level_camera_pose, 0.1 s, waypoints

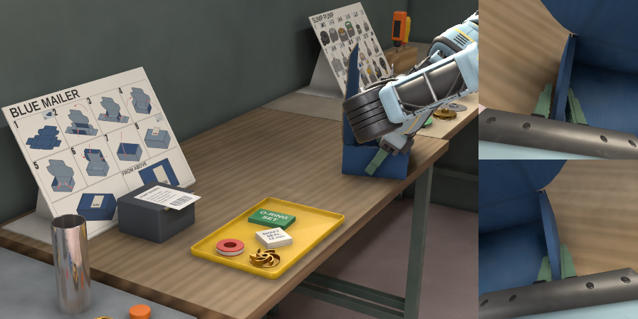R 388 631 1894, -51 85 13, 25 0 97, 9. L 324 631 1672, -50 86 13, 28 2 96, 22. Base. Camera 1436, 0 34 94, 100 0 0
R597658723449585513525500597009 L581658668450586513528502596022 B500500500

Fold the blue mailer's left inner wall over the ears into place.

R597658723447584514525500597000 L581653668447584511528505596027
